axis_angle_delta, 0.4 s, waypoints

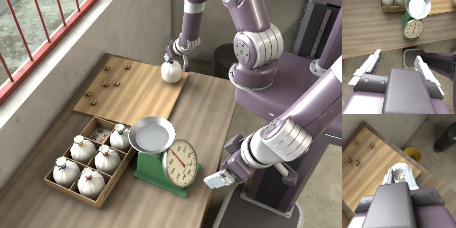R -193 -586 944, -33 -52 -79, -84 54 0, 31. L 389 -149 1198, -10 -46 -88, -98 21 0, 94. Base. Camera 819 -62 1862, -59 -31 -75, -46 89 -1

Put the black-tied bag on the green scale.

right position: 5.3 1.8 6.6; rotation: -0.02 0.02 1.00 5.0; gripper: 0.0
left position: 0.0 0.1 0.0; rotation: -0.55 0.83 -0.01 0.1
base: 0.0 0.0 0.0
